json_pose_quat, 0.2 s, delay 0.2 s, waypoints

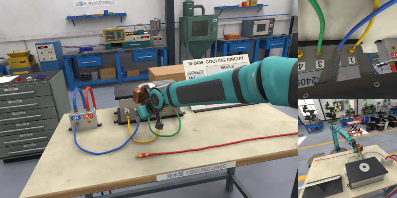R 796 287 936, 69 27 -67, -37 93 0, 30. Camera -12 447 1344, 91 -22 -36, -27 -96 -7
{"arm": {"position": [0.796, 0.287, 0.936], "rotation": [0.399, -0.171, 0.898, 0.074], "gripper": 0.030}}

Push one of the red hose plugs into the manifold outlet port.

{"arm": {"position": [0.698, 0.280, 0.928], "rotation": [0.365, -0.393, 0.825, 0.177]}}
